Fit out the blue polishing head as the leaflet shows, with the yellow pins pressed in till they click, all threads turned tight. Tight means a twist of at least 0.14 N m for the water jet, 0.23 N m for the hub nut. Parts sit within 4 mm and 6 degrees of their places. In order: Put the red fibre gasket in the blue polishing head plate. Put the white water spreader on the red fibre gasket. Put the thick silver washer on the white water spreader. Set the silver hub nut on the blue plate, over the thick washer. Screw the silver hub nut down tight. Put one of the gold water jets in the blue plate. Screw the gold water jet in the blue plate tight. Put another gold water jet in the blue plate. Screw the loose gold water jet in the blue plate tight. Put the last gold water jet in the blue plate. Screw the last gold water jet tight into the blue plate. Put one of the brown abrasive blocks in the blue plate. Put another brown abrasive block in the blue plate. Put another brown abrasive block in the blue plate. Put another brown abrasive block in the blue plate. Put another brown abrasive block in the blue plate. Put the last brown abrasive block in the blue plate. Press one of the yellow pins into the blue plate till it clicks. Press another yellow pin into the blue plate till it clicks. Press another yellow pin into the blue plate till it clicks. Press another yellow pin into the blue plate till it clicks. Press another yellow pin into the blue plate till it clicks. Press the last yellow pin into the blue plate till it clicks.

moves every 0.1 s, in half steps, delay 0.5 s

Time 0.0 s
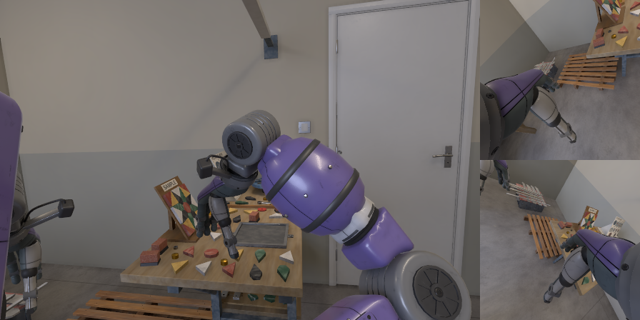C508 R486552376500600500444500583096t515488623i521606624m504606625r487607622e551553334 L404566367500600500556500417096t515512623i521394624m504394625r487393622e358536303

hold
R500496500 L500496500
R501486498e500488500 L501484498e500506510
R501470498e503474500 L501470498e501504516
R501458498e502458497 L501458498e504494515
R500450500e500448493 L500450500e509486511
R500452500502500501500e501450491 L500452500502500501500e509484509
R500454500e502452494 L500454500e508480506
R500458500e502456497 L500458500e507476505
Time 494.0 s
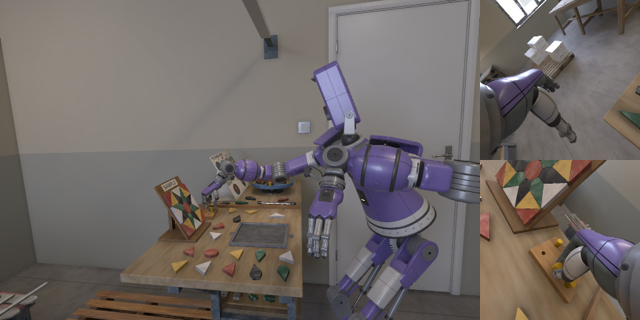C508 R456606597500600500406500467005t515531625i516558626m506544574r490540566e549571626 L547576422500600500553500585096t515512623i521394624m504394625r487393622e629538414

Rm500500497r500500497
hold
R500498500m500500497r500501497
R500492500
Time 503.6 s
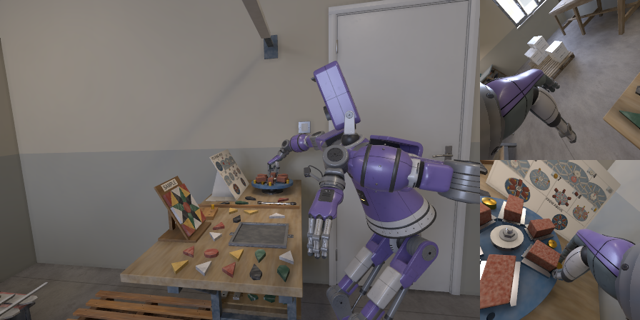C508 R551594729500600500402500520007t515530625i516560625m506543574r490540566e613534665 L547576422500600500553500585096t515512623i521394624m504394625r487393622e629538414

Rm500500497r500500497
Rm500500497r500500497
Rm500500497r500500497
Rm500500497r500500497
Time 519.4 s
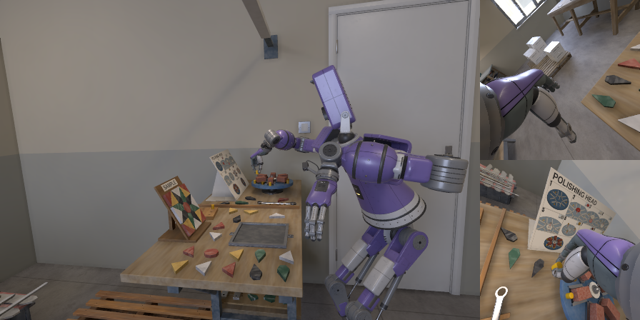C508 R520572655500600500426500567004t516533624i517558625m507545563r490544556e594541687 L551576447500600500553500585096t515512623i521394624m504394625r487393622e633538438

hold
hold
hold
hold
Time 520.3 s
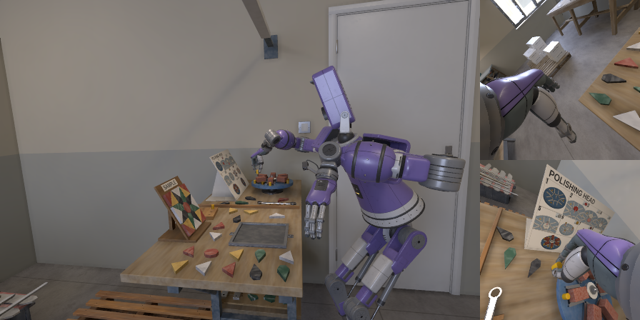C508 R520572656500600500426500567004t516533624i517558625m507545563r490544556e595541688 L551576449500600500553500585096t515512623i521394624m504394625r487393622e633538439

R589506582500522500500
R588506584500522500500
R588506584500524500500
R589506582500524497500
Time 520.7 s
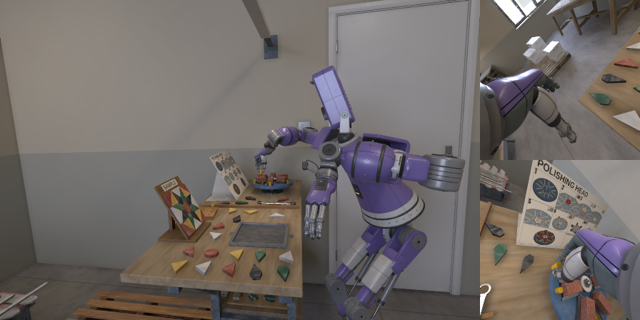C508 R530573665500600500431500573004t516533624i517558625m507545563r490544556e614517688 L551576449500600500553500585096t515512623i521394624m504394625r487393622e633539439

R587508581501522498500
R586506583501522498500
R584508582501522498500
R574518572500520500500e543504477
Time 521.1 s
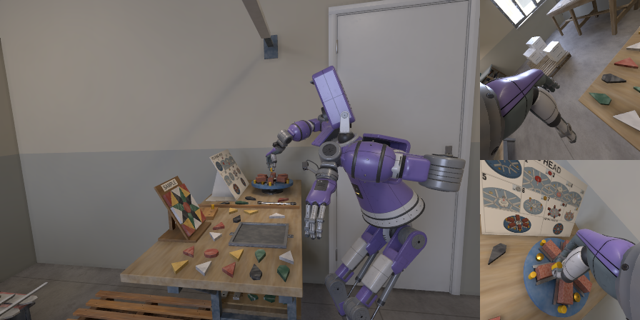C508 R548574683499600500444500583004t516533624i517558625m507545563r490544556e636506680 L551576449500600500553500585096t515512623i521394624m504394625r487393622e633539439

R561530563500518500500e530514489
R529544535501512498500e503518510
R500552510e484522523
R485550497
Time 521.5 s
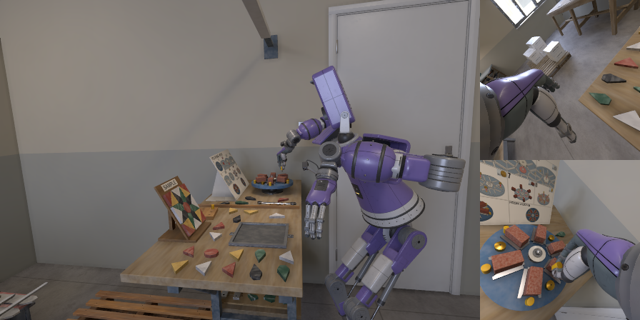C508 R566576700500600500459500591004t516533624i517558625m507545563r490544556e649502672 L551576449500600500553500585096t515512623i521394624m504394625r487393622e633539439

R486540495
R492522497
hold
hold
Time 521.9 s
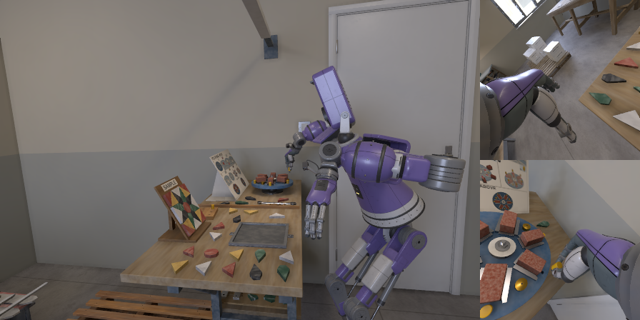C508 R576583710500600500469500595004t516533624i517558625m507545563r490544556e652506673 L551576449500600500553500585096t515512623i521394624m504394625r487393622e633539439

hold
R498502499
R498504499
R498508499
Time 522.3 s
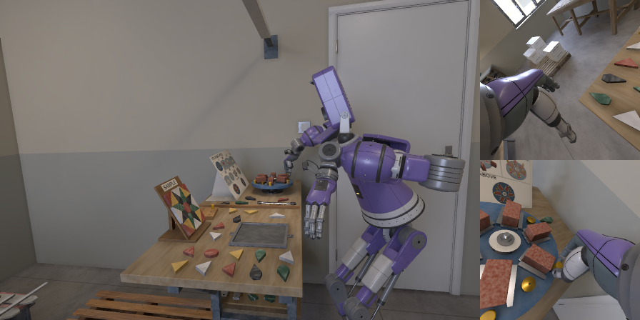C508 R574590710500600500469500595004t516533624i517558625m507545563r490544556e649508676 L551576449500600500553500585096t515512623i521394624m504394625r487393622e633539439

R500510500
R500512500
R500512500
hold
hold
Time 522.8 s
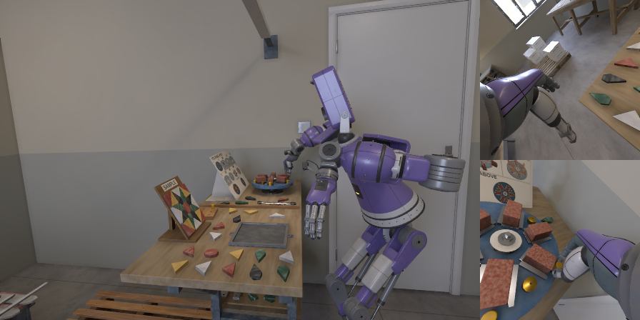C508 R574591710500600500469500595004t516533624i517558625m507545563r490544556e649509676 L551576449500600500553500585096t515512623i521394624m504394625r487393622e633539439

hold
R500508500t503519494i502482493
R501514498t503520493i502481492
R500518497
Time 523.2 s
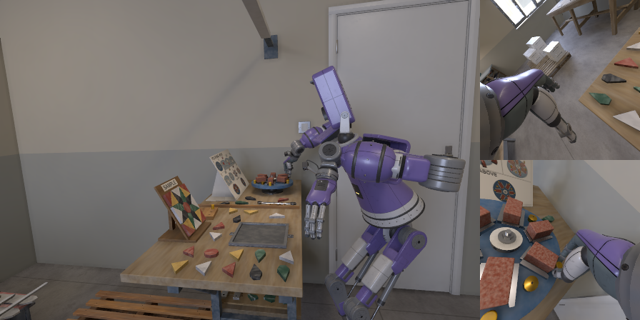C508 R574593710500600500469500595004t516533624i517558625m507545563r490544556e648509677 L551576448500600500553500585096t515512623i521394624m504394625r487393622e633539439

R500516497
R501516498
R501518498
R501520498
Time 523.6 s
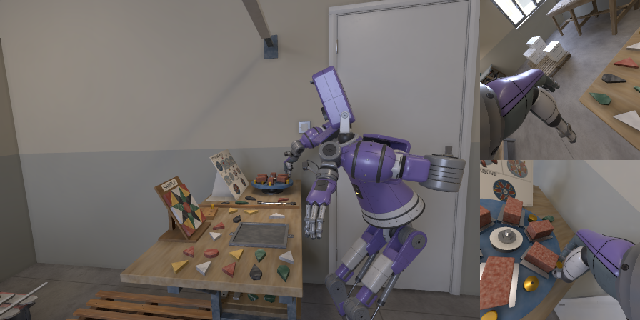C508 R574593710500600500469500595003t516533624i516558625m507545563r490544556e648510677 L551576448500600500553500585096t515512623i521394624m504394625r487393622e633539439

R501520498
R501522498t500518494i504480492
hold
hold
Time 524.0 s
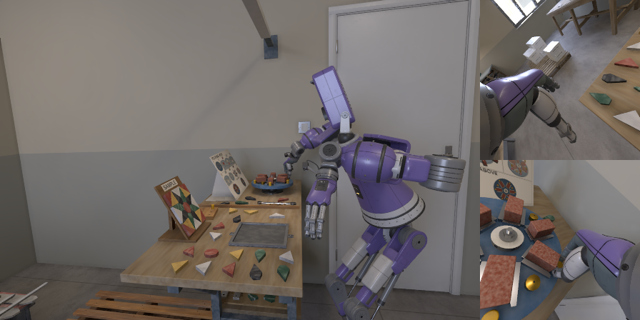C508 R574594709500600501469499595003t517533623i516558625m507545563r490544556e648510678 L551576448500600500553500585096t515512623i521394624m504394625r487393622e633539439

hold
hold
R498506499t501514496i499483493
R500498500t500505499i499495498
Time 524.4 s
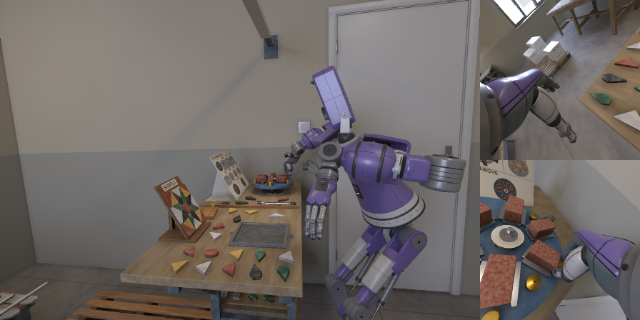C508 R574595709500600501469499595003t516534623i518558625m507545563r490544556e647511678 L551577448500600500553500585096t515512623i521394624m504394625r487393622e633539439

R500498500t500499500i501500500
Ri501501500
R500498500t501499500i501502500
Rt500498500i500502500
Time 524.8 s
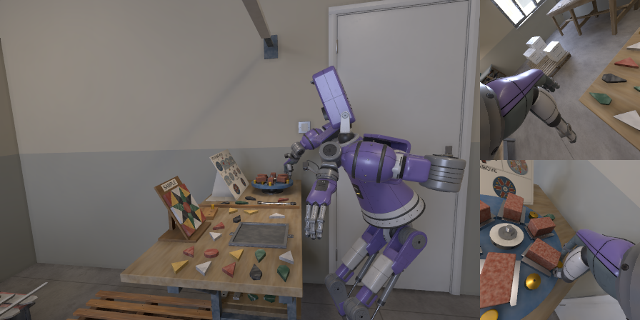C508 R574595709500600501469499595003t516534623i520558625m507545563r490544556e648510678 L551576448500600500553500585096t515512623i521394624m504394625r487393622e633539439

Rt500494500i500507500m500499502r500499502
Rt500494500i498510500m500499505r500499505
Rt500496500i496511500m500498507r500499505
Ri495511500m499499507r500499505
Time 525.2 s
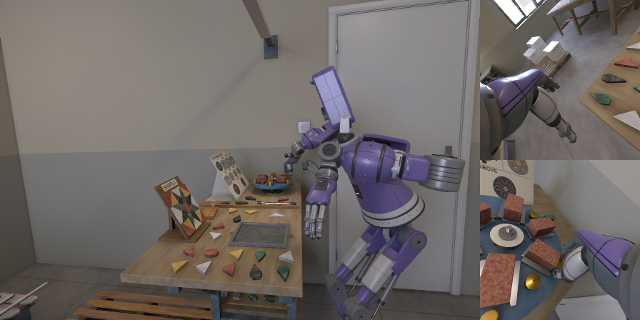C508 R574595709500600500469500595006t515531624i520560626m507545563r490544556e648510677 L551576449500600500553500585096t515512623i521394624m504394625r487393622e633539439

Ri496508501m499500505r500499505
R498500499i498499500m500501503r500498504
R498496496i500496500r500499503
Rt500500501m500500502
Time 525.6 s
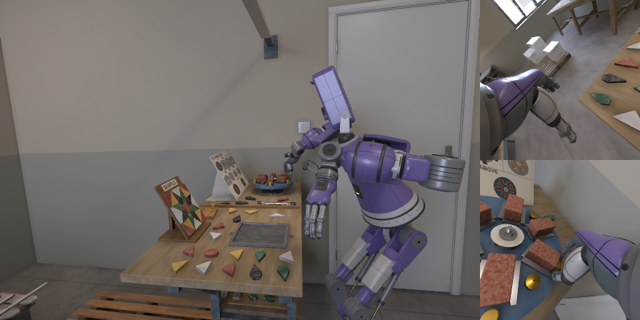C508 R574594709500600500469500595014t515526624i518565625m507543568r490542560e648510677 L551576448500600500553500585096t515512623i521394624m504394625r487393622e633539439

hold
hold
Ri500499500
Rt500503500i500498500
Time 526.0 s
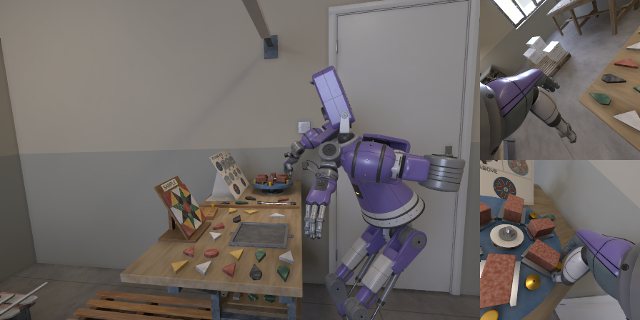C508 R574594709500600500469500595017t515525624i515571625m507544573r490540565e648510677 L551576449500600500553500585096t515512623i521394624m504394625r487393622e633539439

Rt500506500i500496500
Rt500506500i500496500
Rt500505500i500496500
Rt500505500i500495500
Rt500505500i500495500
Rt499500499i500495500
